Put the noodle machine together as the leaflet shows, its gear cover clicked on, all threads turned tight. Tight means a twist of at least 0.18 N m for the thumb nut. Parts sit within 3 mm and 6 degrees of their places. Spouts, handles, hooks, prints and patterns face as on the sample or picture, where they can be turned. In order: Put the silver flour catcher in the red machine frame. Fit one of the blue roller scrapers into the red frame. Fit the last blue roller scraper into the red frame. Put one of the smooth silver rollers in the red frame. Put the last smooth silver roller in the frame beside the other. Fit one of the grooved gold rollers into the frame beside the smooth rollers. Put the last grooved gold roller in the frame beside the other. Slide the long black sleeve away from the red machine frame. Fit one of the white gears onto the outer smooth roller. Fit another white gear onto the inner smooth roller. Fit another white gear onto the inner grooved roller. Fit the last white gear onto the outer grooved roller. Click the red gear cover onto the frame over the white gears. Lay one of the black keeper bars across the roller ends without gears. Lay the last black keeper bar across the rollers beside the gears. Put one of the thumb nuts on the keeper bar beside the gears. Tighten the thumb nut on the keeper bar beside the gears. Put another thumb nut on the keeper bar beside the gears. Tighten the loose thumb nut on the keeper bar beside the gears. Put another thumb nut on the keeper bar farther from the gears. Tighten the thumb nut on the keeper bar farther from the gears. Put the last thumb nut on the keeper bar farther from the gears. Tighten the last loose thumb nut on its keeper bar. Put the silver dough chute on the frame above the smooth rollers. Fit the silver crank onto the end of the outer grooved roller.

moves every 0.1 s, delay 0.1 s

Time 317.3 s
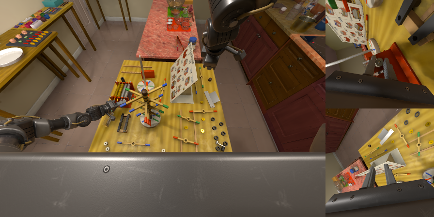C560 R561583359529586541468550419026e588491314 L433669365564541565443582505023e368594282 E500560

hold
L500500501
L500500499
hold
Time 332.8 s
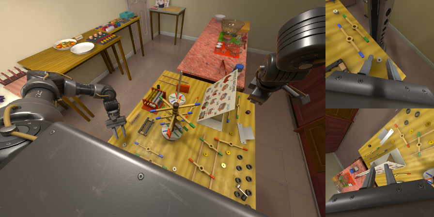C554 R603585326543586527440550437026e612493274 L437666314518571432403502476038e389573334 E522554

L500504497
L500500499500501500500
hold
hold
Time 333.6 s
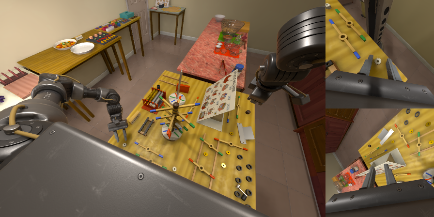C554 R603585326542586527440550437026e612493274 L438675311516570431403500477038e393579335 E522554

L502530491
L501523493
L501513496
hold
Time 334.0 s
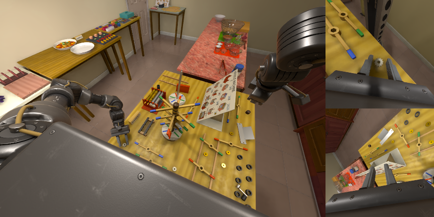C554 R603585326542586527440550437026e612493274 L438684309516571431403500477038e396584335 E522554

hold
hold
L501499500500500500462
hold
hold
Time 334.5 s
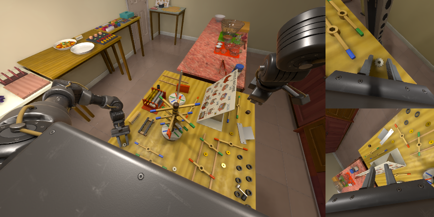C554 R603585326543586527440550437026e612493274 L438684308516571431403500477030e397585335 E522554

L500500500
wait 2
L500498500
L500487501501500499500
L502476504503499496500
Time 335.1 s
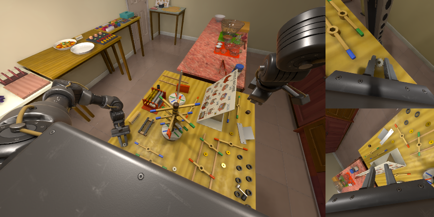C554 R603585326543586527440550437026e612493274 L438684308516571431403500477023e396584335 E522554

L509471516508497488500
L517473531514495479500
L523481545520493474500
L526489552523492473500e474486482
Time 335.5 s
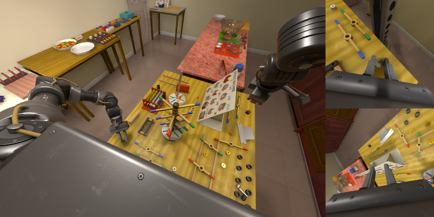C554 R603585327542586527440550437026e612493274 L442675314529574439405516475023e387577332 E522554

L527496556524492474500e482493485
L528498558526492475500
L527500559528492477500
L526500558529491478500
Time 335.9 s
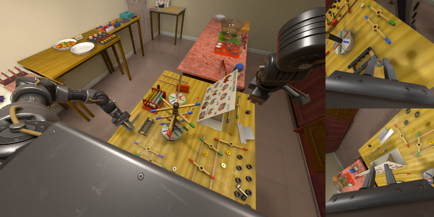C554 R603585326542586527440550437026e612493274 L454672338562572470422559479023e379575325 E522554

L525500558530490480500
L525500557530489481500
L524499555530489483500
L522499552529489485500e514531496
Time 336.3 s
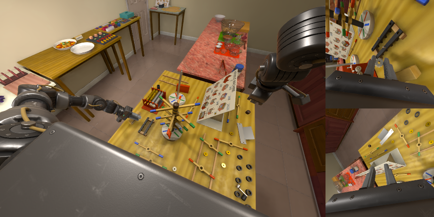C554 R603585327543586527440550437026e612493274 L463671360582558505442582498023e381584322 E522554

L519499545525490489500
L516499537521491491500
L513499529515493494500
L510500522510495496500
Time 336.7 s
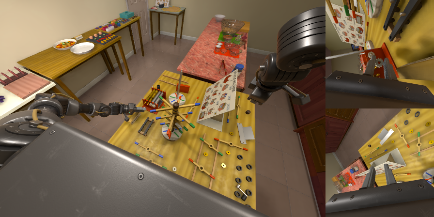C554 R603585326542586527440549437026e612493274 L470670376587539530454587519023e386594321 E522554

L506500514
hold
L500500500500499500500
hold
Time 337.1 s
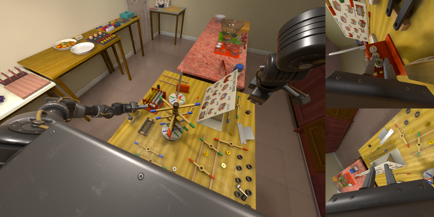C554 R603585326542586527440550437026e612493274 L472670381587535535455587523023e389596321 E522554

L500500499
L501501501
L502502503
L503502504
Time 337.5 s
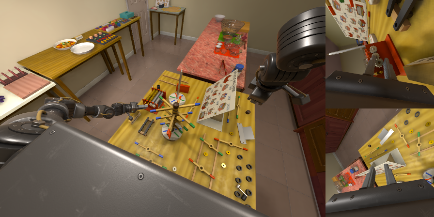C554 R603585327543586527440550437026e612493274 L473671381586535536455587522023e389596321 E522554

L503501505
L503500506
L503500506
L503500506
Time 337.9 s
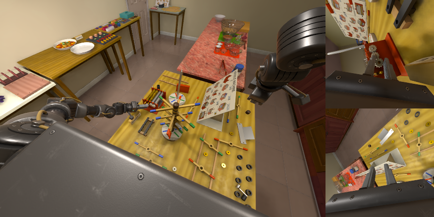C554 R603585326543586527440550437026e612493274 L473671383586535536455587522023e390597322 E522554

L504500507
L504500508
L505500509
L505500509
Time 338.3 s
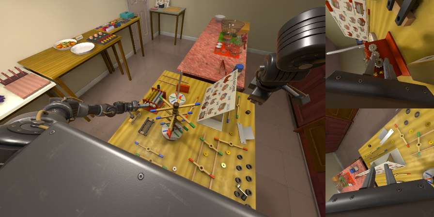C554 R603585327543586527440550438026e612493274 L474671385587535535455587522023e392598323 E522554

L504500508
L503500505
L502500502
L501500500
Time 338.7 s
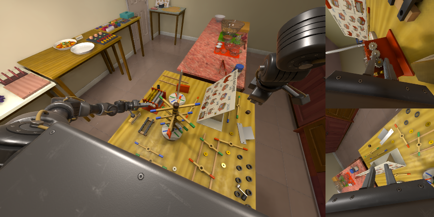C554 R603585327543586527440550437026e612493274 L475671387587535535455587522023e393598324 E522554

L500500499
hold
hold
hold
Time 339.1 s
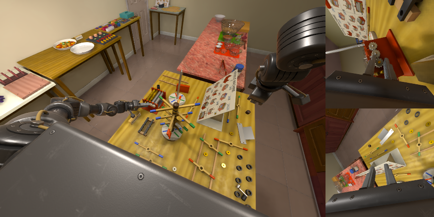C554 R603585326543586527440550437026e612493274 L475671386586535536455587522023e393598323 E522554

hold
hold
L500500499500500501510
L500500499500500501507
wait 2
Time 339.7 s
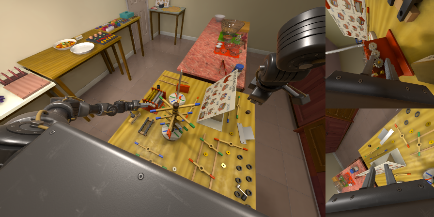C554 R603585326543586527440550437026e612493274 L475671386586536536455586522031e392598323 E522554

L498498497
L492495491
L486490487
L483483487
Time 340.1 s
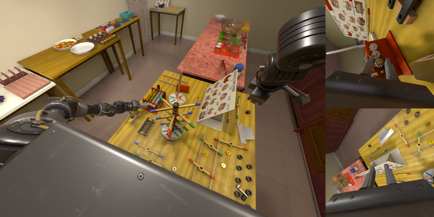C554 R603585326542586527440549437026e612493274 L472669383586536536454586522030e389595321 E522554

L485480490
L487482492e484482497
L491487495
hold
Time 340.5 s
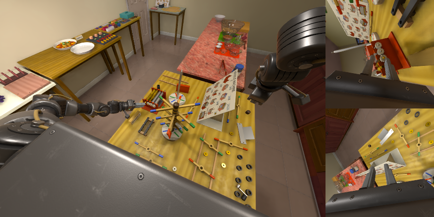C554 R603585327543586527440550437026e612493274 L468663380586536536454586522030e383590320 E522554

hold
hold
hold
L505499489502500502508
L510499477504501504500
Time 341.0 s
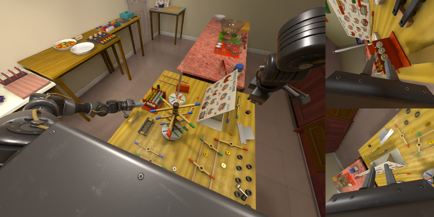C554 R603585326543586527440550437026e612493274 L467662380586536536454586522030e381588320 E522554

L516499463506501507500
L520498456508501509500
L523498451509502510500
L524498448509502511500
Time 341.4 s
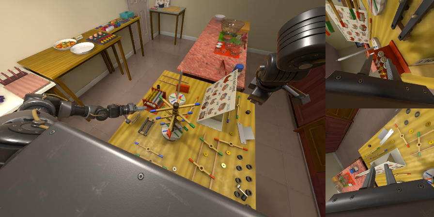C554 R603585326543586527440550437026e612493274 L473662366583541538447579530038e378587317 E522554

L524498448509502511500
L524498447509502511500e503511495
L525498447509503511500
L525498447509503511500
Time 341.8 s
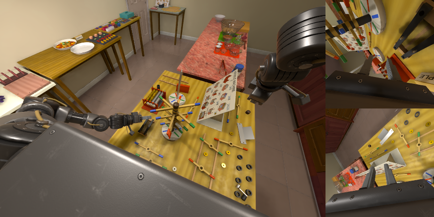C554 R603585326543586527440550437026e612493274 L481661348578547541438568540038e378589315 E522554

L524498447508503512500
L524498446508503512500
L524498446508504512500
L524498447508504512500
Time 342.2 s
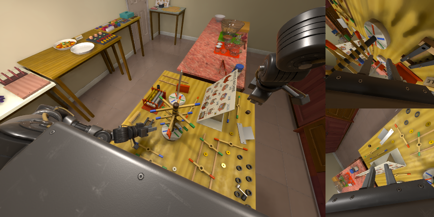C554 R603585326543586527440550437026e612493274 L492660325571555544430550550038e384605308 E522554

L524498448508504512500e532557455
L525498447508504512500e539561439
L525499446508505512500e544559420
L525499446508505512500e546551394
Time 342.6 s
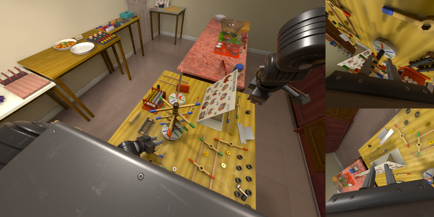C554 R603585326543586527440549437026e612493274 L501659304565561546426534559038e398627286 E522554

L524500447507504513500e546536376
L523501448507504513500e548517371
L523503451507504512500e545499385
L522506456507504511500e539490408
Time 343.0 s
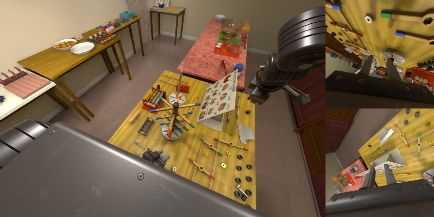C554 R603585327542586527440550437026e612493274 L510660284557567548426516566038e415635240 E522554

L520510465506504510500e532489441
L517514474504503508500e524495471
L513516485503503506500e515499490
L508517494502502504500e508501499
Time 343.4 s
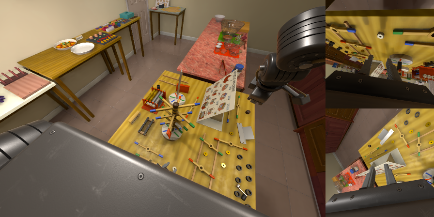C554 R603585327542586527440550437026e611493274 L517664271551570550428503569038e425633224 E522554

L504512499
hold
hold
hold
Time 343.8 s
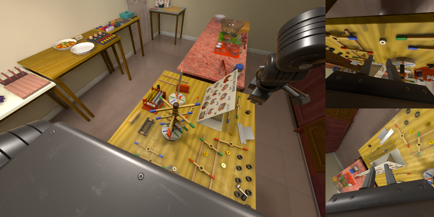C554 R603585326543586527440550437026e612493274 L519668270550571551429500570038e426633224 E522554

L502512503
L504524506
L506532508
L506532508499501500500
